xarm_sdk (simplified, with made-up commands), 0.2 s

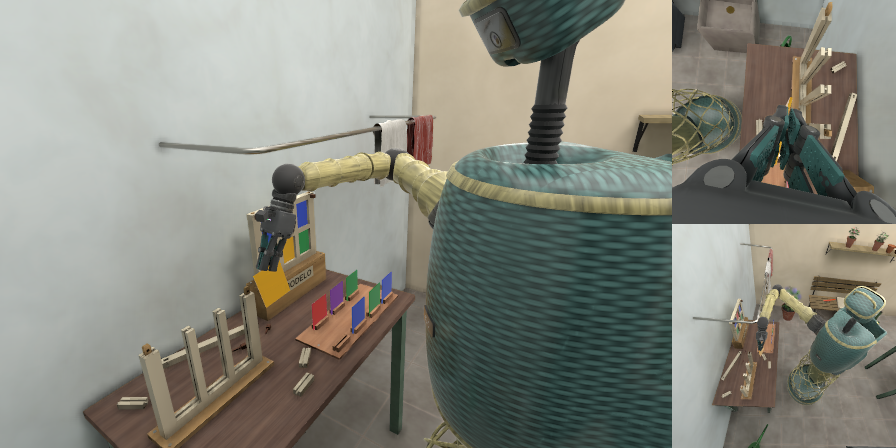R 545 -333 386, 28 30 -91, 67 -74 -3, 3. Base. Camera 356 521 801, 0 -94 -34, -100 1 -3
arm.set_servo_cartesian([544.6, -333.2, 385.7, -177.9, -24.1, 41.6])
arm.set_gripper_position(23)
base.move(0.0, 0.0, 0.0)

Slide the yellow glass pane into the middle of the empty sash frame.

arm.set_servo_cartesian([592.8, -309.1, 393.4, -180.4, -30.7, 45.3])
arm.set_gripper_position(0)
base.move(-0.1, 0.0, 0.0)
